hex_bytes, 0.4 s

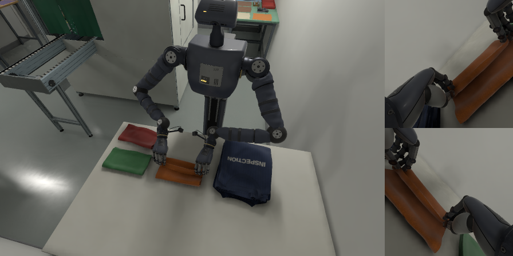R -170 903 533, -10 90 -42, 4 -42 -91, 0, tips 15 39 125, 22 51 126, 3 50 126, -12 47 122, -28 49 109. L 33 901 478, -9 90 -43, 43 42 80, 0, tips 19 -44 122, 25 -60 126, 5 -57 126, -12 -50 121, -27 -53 109. Base. Camera 1767, -1 75 66, 100 1 0

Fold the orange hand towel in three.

800800800800800800AB97C35458E982AA0D87E7F19A684A7FD9348037FC91680E800800800800800800AF27CDA628CE8126628617F56CF82F80070C80D7F871C801800800800
